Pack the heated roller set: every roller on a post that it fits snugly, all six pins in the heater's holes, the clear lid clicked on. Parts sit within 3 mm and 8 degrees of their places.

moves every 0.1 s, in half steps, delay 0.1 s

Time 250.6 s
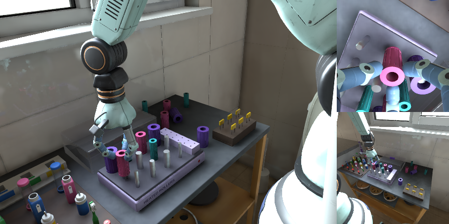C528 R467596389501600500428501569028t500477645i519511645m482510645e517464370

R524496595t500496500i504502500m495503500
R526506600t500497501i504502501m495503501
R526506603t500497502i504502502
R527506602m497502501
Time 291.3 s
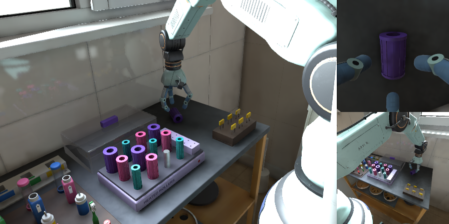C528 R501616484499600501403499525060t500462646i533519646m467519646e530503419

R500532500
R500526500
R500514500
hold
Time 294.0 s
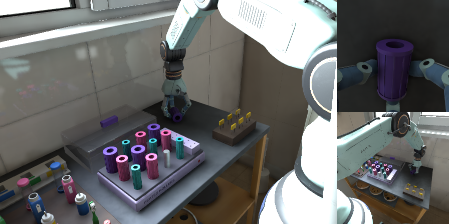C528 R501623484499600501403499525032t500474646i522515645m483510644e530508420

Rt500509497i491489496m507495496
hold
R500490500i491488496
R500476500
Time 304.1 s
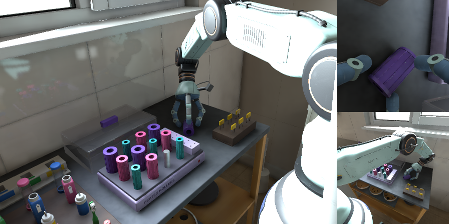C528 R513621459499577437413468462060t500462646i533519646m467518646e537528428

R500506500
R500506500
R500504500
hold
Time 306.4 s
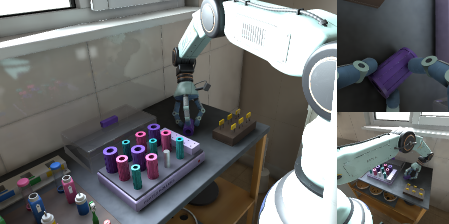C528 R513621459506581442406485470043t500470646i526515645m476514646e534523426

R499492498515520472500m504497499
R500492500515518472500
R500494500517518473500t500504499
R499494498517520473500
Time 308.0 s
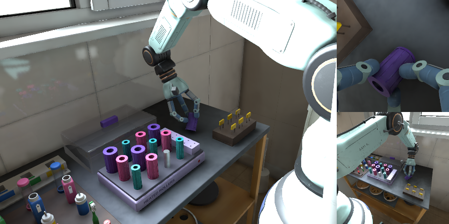C528 R514615459544587477424550541031t500473646i515509643m478515646e521506415

R500494500524520482500
R500492500526518481500
R499492498526518481500i501501500m510484493
R500494497527518483500
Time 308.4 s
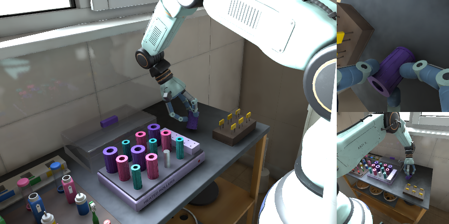C528 R514613459553583486438550561032t500473646i516509644m478514646e518505412

R499494498527518483500t499509497i504502502m508487495
R499492498528518484500t499511496i502501501m510485494
R499494498527518485500t500507497i499499499m507491496
R499494498525516487500
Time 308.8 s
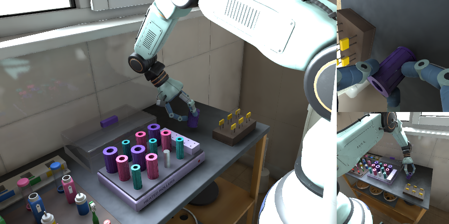C528 R514611459562578495454542578034t500472646i518511645m478514646e515505410

R502496499519512489500t500508497
R502496499515508493500t500509497i500501500m508489495
Rt500511496i498499499m510487494
Rt500513496i496498499m511486493
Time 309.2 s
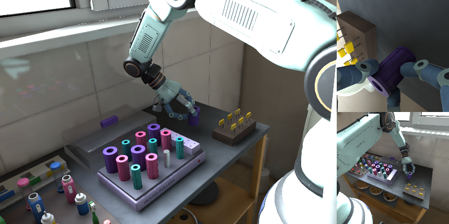C528 R514610459567575500463533587033t500472646i517510643m478514646e513505409

R500500500500500500500t500514495i493496497m513485492
Rt499515494i492495496m515484491
Rt499514495i497498499m513484492
Rt499511495i502502501m510486493
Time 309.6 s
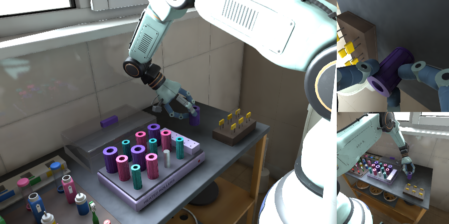C528 R514610459567575500463533587029t500473646i513507642m478514646e513505409

R498502501i504503502m510485493
R496510501498500501500t499512496
R496520501495500504500t499513496i500501501m511485493
R496526501495500507500t499514495i496498499m513484492
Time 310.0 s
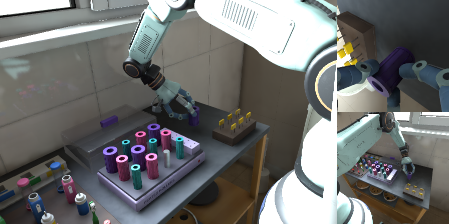C528 R514612459566575499463534587032t500472646i516509643m478514646e513507409

R494526499495500507500t499516494i494496497m515482490
R496514501t499511496i501500500m510486494
Rt499512495m510485493
Ri503502501
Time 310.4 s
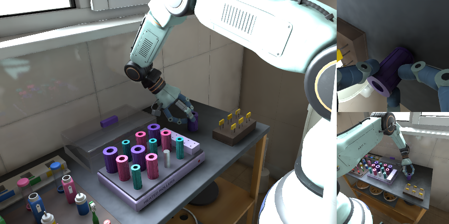C528 R513616459563577497462535586031t500472646i514508643m478514646e513509410

Rt500507497i505503502m506490496
R500502500t500508497i503502501m507490496
R499504498t500510497i497498499m510489495
R499506498t500512496i493496497m511488494
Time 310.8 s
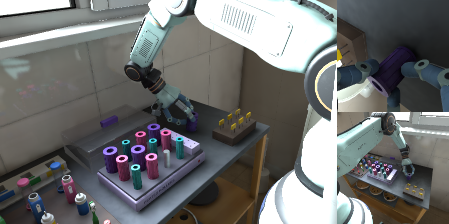C528 R513616459563577497462535586035t500472646i518511644m478514646e513510410

R500506500t500513495i491495496m513486493
R500506500t499514494i494496497m514484491
R500506500t499511496i501501501m510485494
R500500500i503502502
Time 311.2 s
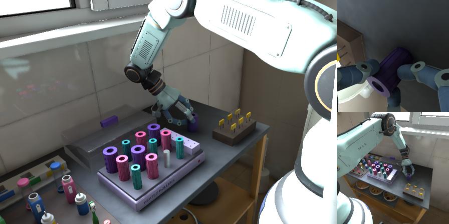C528 R513617459563577497462535586030t500473646i513508642m478514646e513510411

Rt499512496m512485493
Rt500513495i497498498m513487493
hold
hold
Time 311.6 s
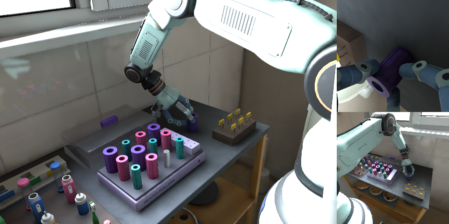C528 R513617459564577497462535586031t500472646i514508642m478514646e513510411

Ri501500500m511485493
Rt500510497m511490495
Rt500504499i501500500m504495498
Rt500499500m499500500
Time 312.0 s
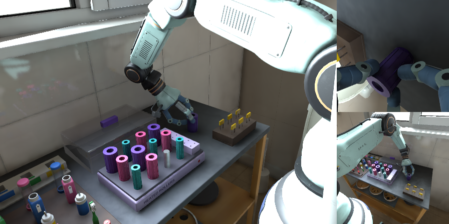C528 R513617459563577497462535586031t500472646i514508642m478515646e513510411

Rt500497500i502502500m497501500
Rt500495500i504503501m496502500
Rt500491500i513508503m492504500
Ri514508503
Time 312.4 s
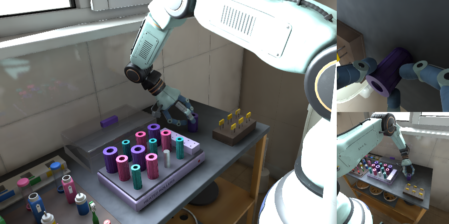C528 R513617459563577497462535586041t500466646i518511643m474517646e513510411

Rt500497500i513507503m494502500
Ri508504502
hold
Rm500500501
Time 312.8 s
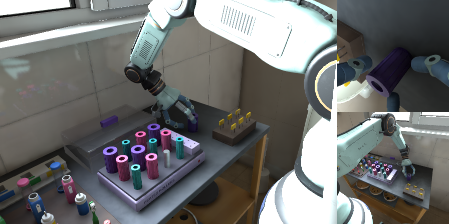C528 R513617459563577497462535586057t500463646i531518646m468519646e513510411

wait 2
R500484500i501501500
R500468500
R500450500
R500440500
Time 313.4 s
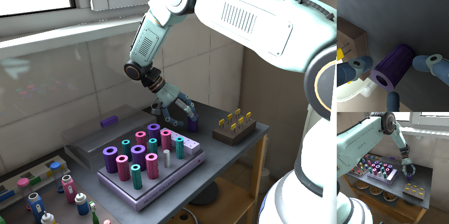C528 R513613459563577497462535586058t500463646i532519646m468519647e514506409

R500446500
R500462500
R500480500
R500494500
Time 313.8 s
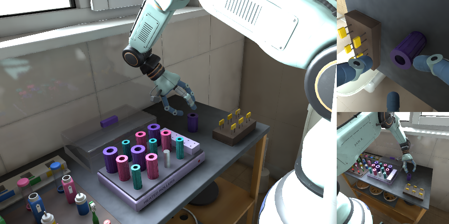C528 R513602459563577497462535586058t500463646i532519646m468519647e515499408

hold
hold
R502502499501500504500t500503500i498498500m502498499
R503502500502500512500t500504499i495497499m506496498
R506502501501500520500t500502501i498498501m502498500
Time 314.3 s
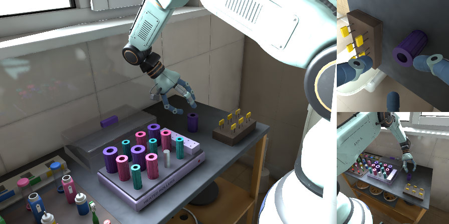C528 R513602459562579497461533586055t500465646i531518646m469518646e516497407

R508506501500500526500t500505499i494497499m507496499
R510508500500500531500t500499501i501500501m499500501
R509508498501500533500t500499500m499501500
R510508500503498534500m497502501
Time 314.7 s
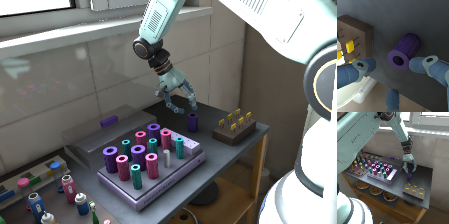C528 R514604459545589498455525586048t500467646i528516646m473515646e523489407

R510508500501498536500i501501500
R509508498500500534500
R510508500501500533500
R508508501503498532500
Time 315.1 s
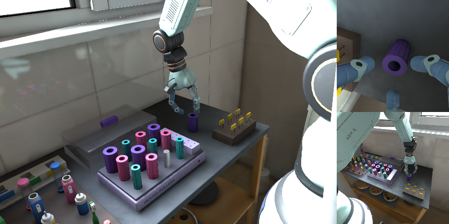C528 R515606459521598499450512586052t500466646i529517647m471517647e531481406

R508508501501498530500
R507506499501500523500
R504504499502500514500
hold
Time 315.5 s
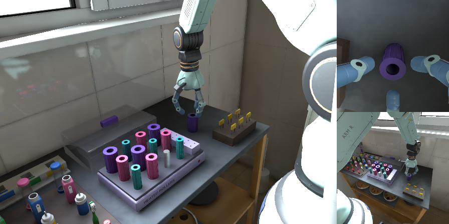C528 R516608459501600500448500585052t500466646i529517647m471517647e537478407

R500500500
hold
hold
R500512500t500502499i497498499m504498499
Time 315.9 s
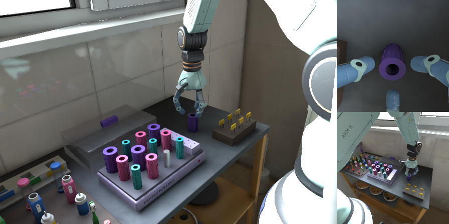C528 R517608459500600501448499585052t500466646i529517647m471517647e537478407

R500522500t500506499i492495498m509495498
R501526502t500510500i491495500m509495500
R503524500t500510501i492496501m503498501
R503516500t500503501i498499501m503498501
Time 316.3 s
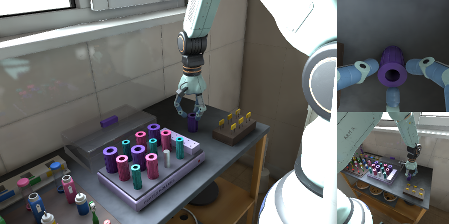C528 R517613459500600501448500585035t500474646i522513646m478513647e536482409

Rm502499500
R500500500t500505497i491495496m511494495
Rt500512494i484491492m517490491
R500498500t500511495i486492493m514492493
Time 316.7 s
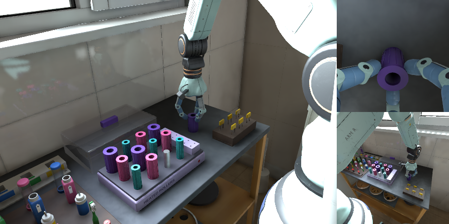C528 R517614459500600501448499585032t500476646i521512646m480512646e536482409

R500482500i487493494
R499462498t500509497
R495438488
R491420474498498501500
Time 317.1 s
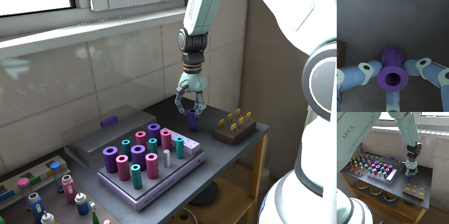C528 R516606459500600501448499585032t500476646i521512646m480512646e537477405

R482418450498494501500
R475432430500490500500t500510496i486493494m514492494
R471454415499490498500t500512495i484491492m516491492
R466468406499490498500t500514494i483490491m517490491
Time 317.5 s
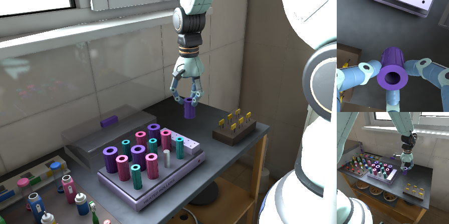C528 R512591444500600501443499582031t500476646i521512646m480511646e538464391

R465476404498488501500i482489491m518489491
R464478403498488501500t500512495i485491492m515491492
R465480402497488500500t500513494i483490491m517490491
R465480402499488498500t500514494i482490491m518490491
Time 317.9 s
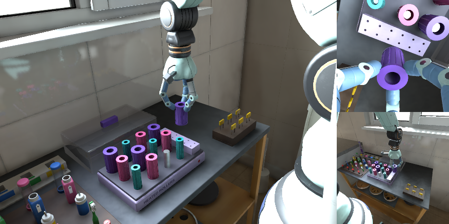C528 R504586423500600501436499576031t500476646i520512646m480511646e538456378

R465480404500488500500
R466482406498488501500
R468498412497490500500
R472516422497492500500
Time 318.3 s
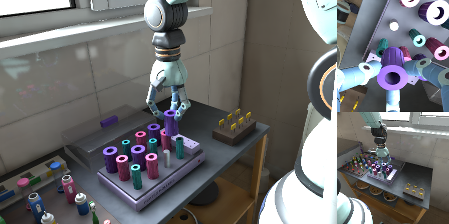C528 R497583402500600501429499571031t500476646i520512646m480511646e539452367

R483528454498494501500
R494532484
R499522496t500512496i485491493m515491493
R498510501t500509497i488493495m512493495
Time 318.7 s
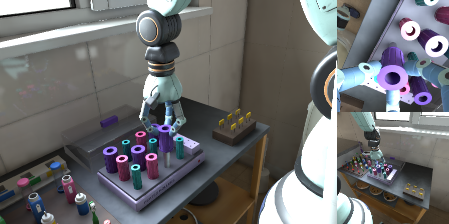C528 R494589396499600501427499569031t500476646i520512646m480511646e535453368

hold
R500500500t500510496
Ri488493494
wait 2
R501506502
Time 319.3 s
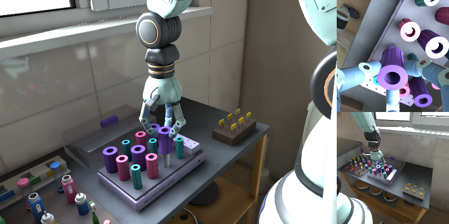C528 R494589396499600500427499569032t500475646i521512646m480511646e534454368

R500514503499500498500
R498520501
R500524500
R502538499
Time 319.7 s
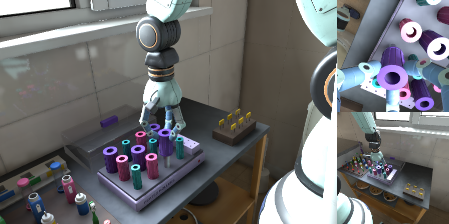C528 R494592396500600500427500569032t500475646i521512646m480511646e531456370

R500548500t500508497i491494496m509494496
R500544500t500503499i497498499m503498499
R500532500t500499500i501501500m499501500
R500514500t500497500i503502500m497502500
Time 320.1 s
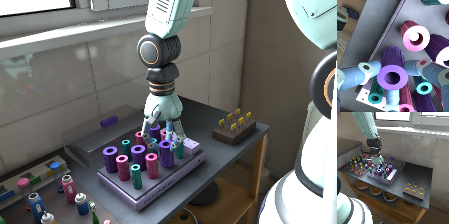C528 R494602396500600500427500569033t500475646i521512646m479512646e525461375

R500504500t500496500m497502500
Ri502501500
Ri502501500m497501500
R500496500m498501500
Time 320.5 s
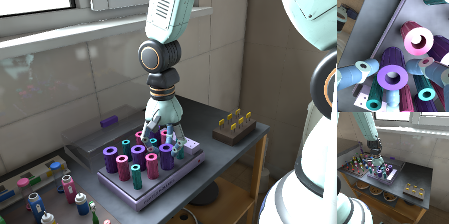C528 R494603396500600500427500569040t500471646i524514646m476514646e525461375

R500482500
R504468505m499501500
R522462523i501501500
R542468548t500505500i496498500m505498500
